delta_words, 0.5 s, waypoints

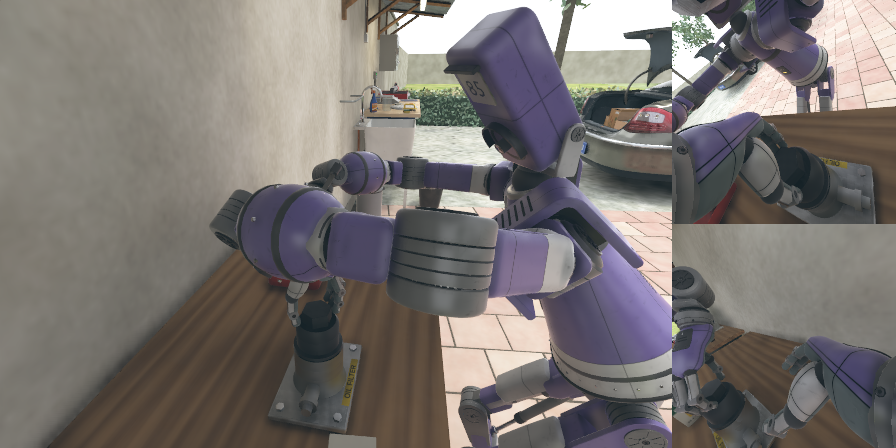R -83 371 673, 18 66 -73, -97 0 -24, 77, tips 15 1 124, 21 92 126, 4 93 125, -13 93 122. L -41 399 496, 0 100 0, -86 -1 -51, 60, tips 15 -9 124, 21 -84 125, 4 -84 125, -13 -85 121. Base. Camera 1428, -1 42 91, 100 1 0

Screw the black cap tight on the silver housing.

R right 0 open 1t500500500i500500500m500500500r500500500 L right 1 near 1 ccw 57 open 1t500500500i500500500m500499500r500500500
